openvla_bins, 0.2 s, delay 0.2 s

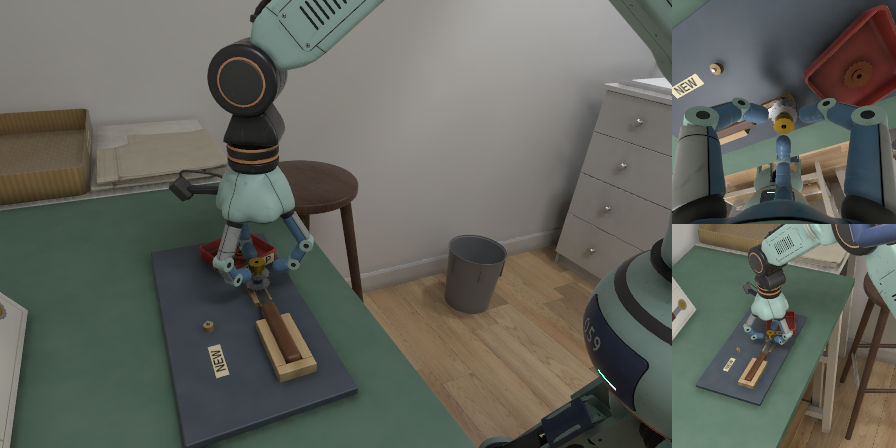R -104 62 605, -4 88 47, 51 -39 77, 38, tips 0 -27 132, 24 13 132, -23 13 132. Base. Camera 396, 4 -88 -48

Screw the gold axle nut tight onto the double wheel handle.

129 115 121 128 128 128 68 128 128 128 128 128 128 128 128 128 128 128 128
